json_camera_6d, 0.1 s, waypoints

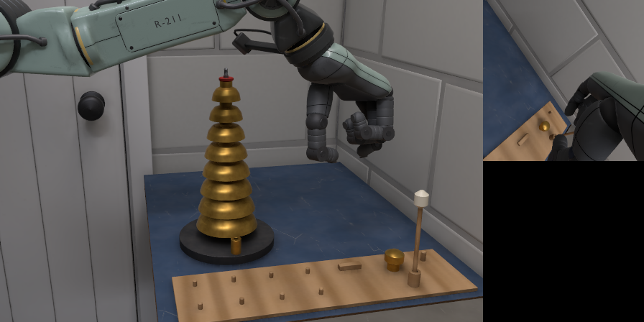R 150 1 715, 8 99 15, 88 -14 45, 21, tips 22 28 129, 22 84 131, 8 52 89, -13 48 80. Base. Camera 400, 0 -95 -32
{"arm": {"position": [0.150, 0.001, 0.715], "rotation": [-0.468, -0.097, 0.878, 0.880, -0.141, 0.454], "gripper": 0.021, "thumb": [0.022, 0.028, 0.129], "index": [0.022, 0.084, 0.131], "middle": [0.008, 0.052, 0.089], "ring": [-0.013, 0.048, 0.080]}, "base": [0.000, 0.000, 0.000]}

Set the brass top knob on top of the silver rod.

{"arm": {"position": [0.188, 0.025, 0.714], "rotation": [-0.618, 0.028, 0.786, 0.767, -0.202, 0.610], "gripper": 0.022, "thumb": [0.022, 0.028, 0.129], "index": [0.023, 0.085, 0.131], "middle": [0.008, 0.052, 0.088], "ring": [-0.013, 0.048, 0.079]}, "base": [0.000, 0.000, 0.000]}
